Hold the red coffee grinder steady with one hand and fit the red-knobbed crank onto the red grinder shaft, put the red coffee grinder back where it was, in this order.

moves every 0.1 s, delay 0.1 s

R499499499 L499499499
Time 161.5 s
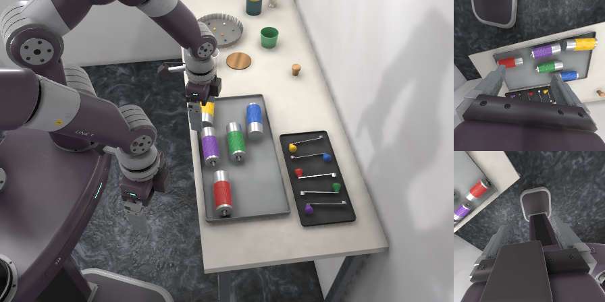C551 R461691367500600500471500404094e416588340 L484710445500600499528501596094e444599427

B500504498
B500513494
B500526488
B500538482
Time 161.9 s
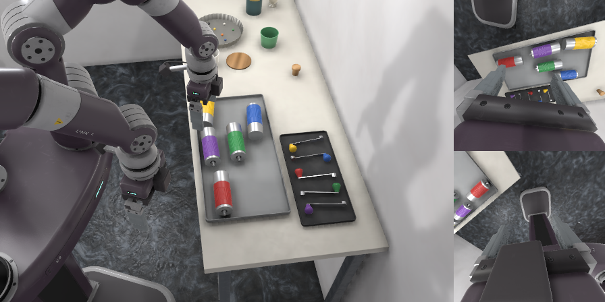C551 R462691369500600500470500405094e417588345 L487710447500600500530500595094e447599431

B501549477
B501556474
B501560472
B501560472
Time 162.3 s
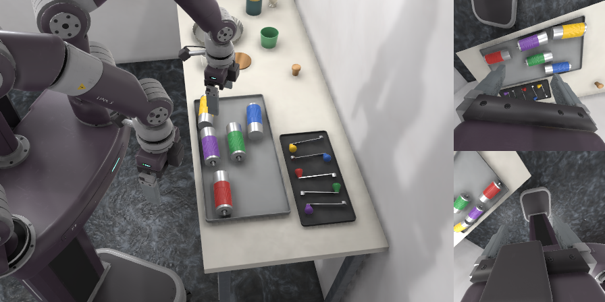C551 R469691387500600500463500407094e422588364 L499710463500600499537501593094e458599448

B501558473
B501552476
B500543480
B500532485
